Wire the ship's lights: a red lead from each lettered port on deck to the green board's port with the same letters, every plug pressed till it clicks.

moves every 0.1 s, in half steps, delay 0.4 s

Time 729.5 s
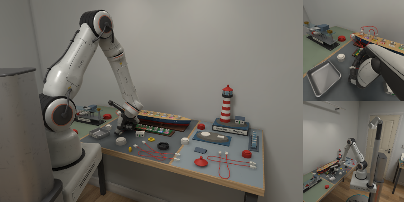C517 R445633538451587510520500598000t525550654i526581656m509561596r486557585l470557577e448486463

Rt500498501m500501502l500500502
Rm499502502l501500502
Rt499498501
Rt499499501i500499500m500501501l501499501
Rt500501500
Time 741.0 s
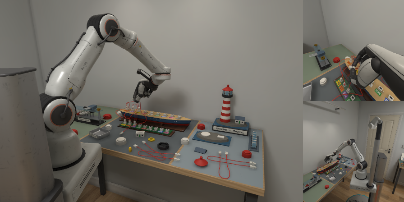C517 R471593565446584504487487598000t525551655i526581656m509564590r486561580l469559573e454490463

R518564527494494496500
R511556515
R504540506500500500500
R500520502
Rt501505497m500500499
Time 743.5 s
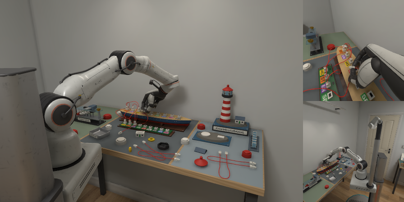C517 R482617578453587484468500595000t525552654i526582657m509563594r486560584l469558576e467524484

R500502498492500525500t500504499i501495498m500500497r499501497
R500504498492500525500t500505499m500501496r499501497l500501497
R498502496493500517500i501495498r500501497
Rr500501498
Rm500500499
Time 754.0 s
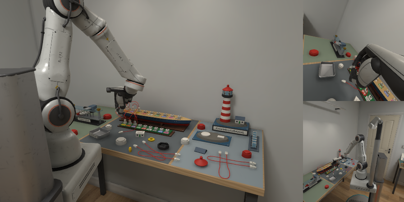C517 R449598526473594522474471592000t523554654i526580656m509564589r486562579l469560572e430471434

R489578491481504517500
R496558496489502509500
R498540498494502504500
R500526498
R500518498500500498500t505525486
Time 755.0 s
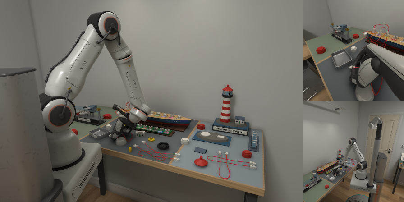C517 R440632519441580497494500600000t523554654i526580656m509564589r486562579l469560572e455488459

Rt503519490i504481489m500499502l501499502
Rt503522489i504479488r500500501
Rt503524487i505477486
Ri505478486m500500501r500500501
Rt502515492i502486491m500499505r500499502l501499502
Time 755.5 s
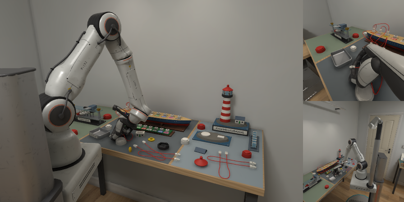C517 R440633519441581497494500600000t524553654i526580657m510564587r486562578l468560571e455489460

Rt500501498i500499497m499498512r500498506l502497508
Rt500493501i499507500m499501511r500496512l502495509
Rt500492502i499507501m500500510r500497510l501498509
Rt500492502i499506501m500499505r500499507l500500506
Rt499494502m500499504r500500504l500500504
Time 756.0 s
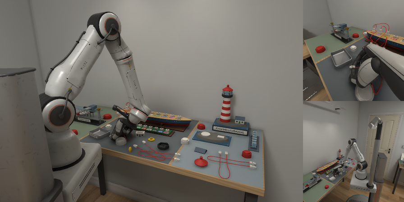C517 R440633519441581497494500600000t524553654i526580656m509563592r486561581l469559573e455489459

Rr500500504l500500504
hold
Ri500501501
Rl501500500
Rt499504499i500497499m500500499r500500497l500500497
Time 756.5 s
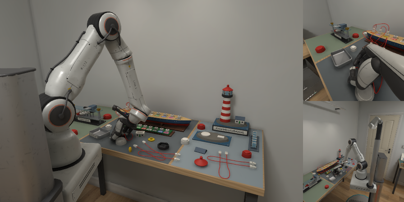C517 R440633519442581497494500600008t525546654i525588656m509562605r486557594l470555585e455488459

Rt500508497i501493497m500500496r500500496l501500496
Rt501512495i502490495m500500495r500500496l501500496
Rt499497501i499501501m500500502r500500501l500500501
Ri499505503m500500503
Rt499493503i499505503m500500503
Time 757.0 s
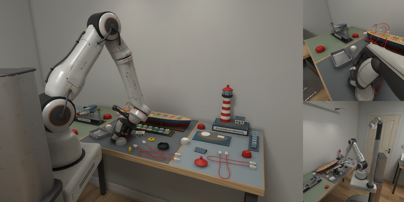C517 R440633519442581497494500600007t525547654i525587656m509562604r486557594l470555585e455488459

Rt499495502m500500502
Rt499496502
hold
Rt499497502r499500500
hold
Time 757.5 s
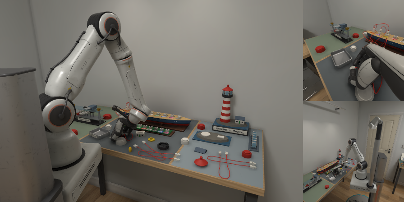C517 R440633519442581497494500600006t525547654i525587656m509562604r486557594l470555585e455488459

hold
R500484498504500498500t499499501i500499500
R502462500508500493500t499500501r501500500
R508436503509500489500
R517426513511494487500t500502499
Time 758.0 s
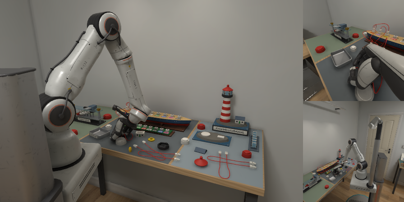C517 R440633519442581497494500600007t525546655i525587657m509561605r485557594l470555585e455488459

R533438538509480483500
R547466561502466480500
R549496566497464482500
R540520555493472487500
R527532536493484492500
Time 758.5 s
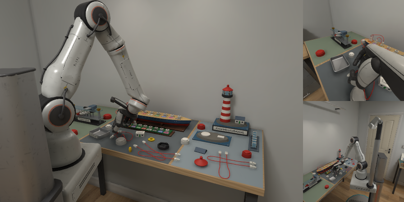C517 R444619521450586501491493599007t524546655i525587657m509561606r486557594l470555585e447480451

R513532517496494498500
R504518504
hold
R500498498
hold
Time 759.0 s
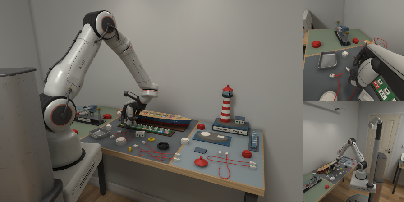C517 R455622535462591486466500594006t524547655i525587657m509561606r486557594l470555585e451487461

R500496498t500502500i500498500
R498490496502506502500t501504498i501496498m500500499r500500498l500500498
R496484494504512506500t500501500i500498500m500501500r499500500l500500499
R495490492505522514500t501504498i501495498m500500499r500500499l501500499
R493500490506530520500t500499501i500501501m500500501r500500501l501500501
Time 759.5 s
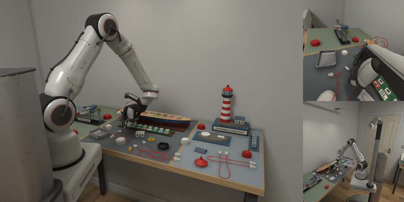C517 R455624535462591486466500594006t524547655i525587657m509561606r486557594l470555585e452489463

R493512490504532522500
R493522490502530520500
R493526492501522516500i499501500
R496526496499512510500
R498516498498506504500
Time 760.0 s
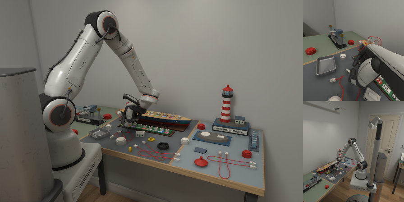C517 R454622534450587498484493599001t525550654i526583656m509561605r486557594l470555584e453487460

R498504498500502502500
hold
hold
R492508499
R486518497
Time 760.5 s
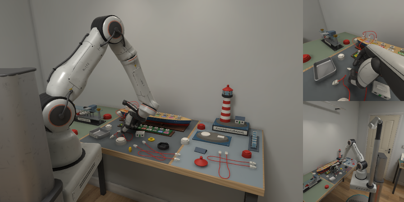C517 R452628534441581506500493600004t524549655i525585657m509561606r486557594l470555585e458491461

R484518497
R488514499500498498500
R492512499
R496508498
R498504498
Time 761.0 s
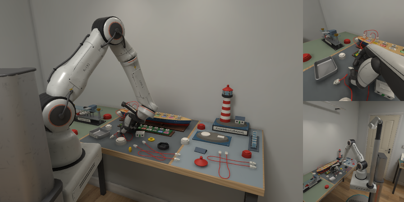C517 R450630534441581506500493600004t524549655i525585657m509561606r486557594l470555585e458492462

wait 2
Rt499502501i500497500
Rt499504501i500495500
Ri501495500
Rt499503500i501495500
Rt499499500i500499500
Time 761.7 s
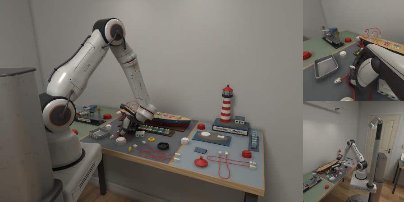C517 R449633533442581505499493600003t525549654i525585657m509561606r486557594l470555585e458493464

Rt499501499i500498498m500500498r500500498l500500499
Rt500503498i501496497m500499495r500500496l500500496
Rt500504498i501495497r500500496l501500496
Rm500500495r500500496l501501496
Rt499503500i500497499m500500495r500500496l501501496
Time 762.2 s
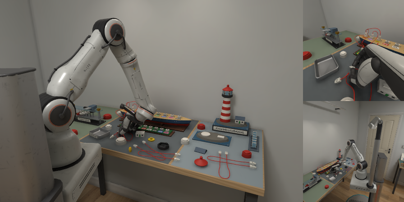C517 R449633533442581505499493600000t526552654i526580657m509561606r486557594l470555585e458493464

Rt499501501i500499500m500500495r500500496
Rt499501500i500498499m500500496r500501496l500501497
Rt499502500m500501497
R498498498t500503499i501496498m500501497r499501497l500501498
R498492498m500501497r499501497l500501497
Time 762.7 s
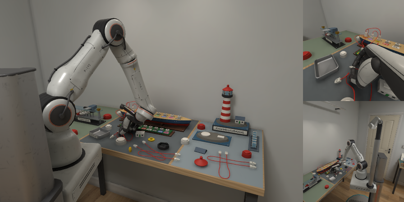C517 R449633533442581505499493600000t526553653i526579656m509561598r486557588l470556579e458494464

R500482500m500501497r499501497
R500466500t500501500i500498499r500502498l500501499
R500458498m500501501r500502500l501500501
R498472496m500500503r500501502
R498490498t500502499m500500502r500500501
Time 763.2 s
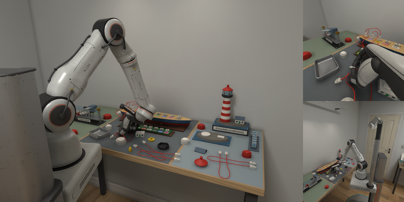C517 R449632533442581505499493600000t525553654i526579656m510562592r486558583l469558575e458493464

hold
Rt500501499l500500501
R500496498m500500501r500500501
R500478500504500498500t500502500l500499501
R502456502506500496500m500500502
